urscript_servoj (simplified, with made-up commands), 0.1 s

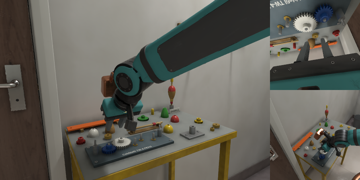R joints -48 -14 127 -18 29 27, 461 393 77, 52 36 -77, -56 83 0, 33. Camera -78 287 289, 98 7 -17, 6 -100 -2
servoj([-0.8376, -0.2437, 2.2249, -0.3157, 0.5087, 0.4668])
rq_move(178)

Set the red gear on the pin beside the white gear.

servoj([-0.8655, -0.1656, 2.1333, -0.1801, 0.4991, 0.2655])
rq_move(172)
